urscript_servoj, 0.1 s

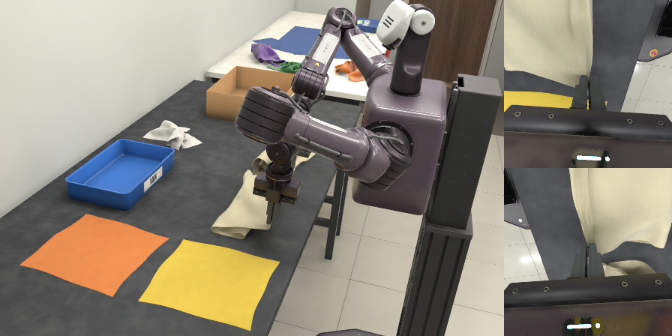R joints 127 36 -120 136 -65 12 95, 342 -127 83, 5 0 -100, 100 0 5, 2. L joints 122 36 -118 139 -67 8 98, 322 123 70, 6 0 -100, -100 0 -6, 2. Torso joints 635. Base. Camera 45 1333 845, 24 -86 -45, -95 -30 6
servoj([2.2081, 0.6339, -2.0978, 2.3668, -1.1374, 0.2100, 1.6602]) # right
rq_move(249) # right
servoj([2.1327, 0.6322, -2.0544, 2.4214, -1.1627, 0.1398, 1.7174]) # left
rq_move(249) # left
set_torso([0.635])
set_base([0.000, 0.000, 0.0000])

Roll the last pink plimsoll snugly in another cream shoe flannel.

servoj([2.1441, 0.6106, -2.1304, 2.3349, -1.1138, 0.1479, 1.6422]) # right
rq_move(255) # right
servoj([2.0723, 0.6194, -2.0894, 2.4056, -1.1377, 0.0730, 1.7050]) # left
rq_move(255) # left
set_base([0.000, 0.000, 0.0001])
